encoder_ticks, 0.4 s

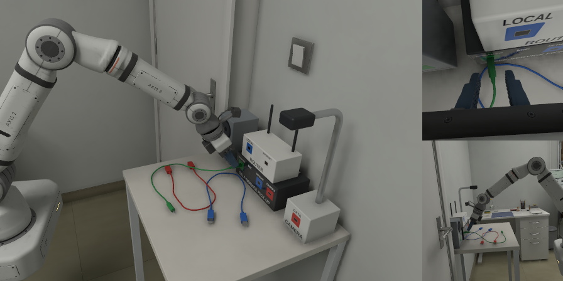R joints -3 28 96 10 26 -16, 722 50 73, 51 10 -86, 19 -98 0, 35. Torso joints 384. Camera 476 -758 605, 19 85 -48, 98 -19 4
2015,2369,3136,2160,2341,1867,35,384

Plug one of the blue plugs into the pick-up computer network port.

1987,2330,3161,1900,2361,2295,35,384
